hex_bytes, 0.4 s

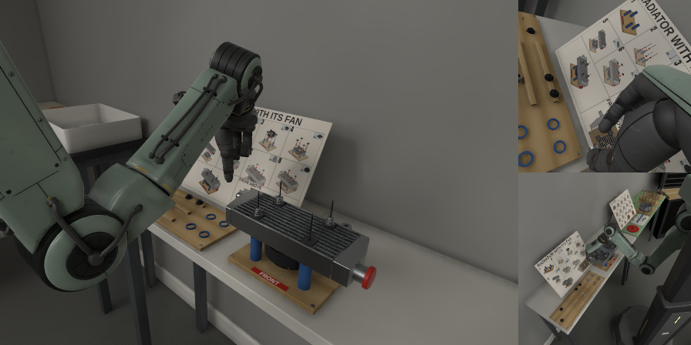R -56 284 677, 1 100 -1, -1 1 100, 12, tips 20 34 148, 21 79 150, 8 52 90, -14 48 79. Base. Camera 445, 1 39 92, 100 -4 0

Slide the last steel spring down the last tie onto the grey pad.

AC19DC9F57F880748BE47800800800800800800800800800800800800800800800
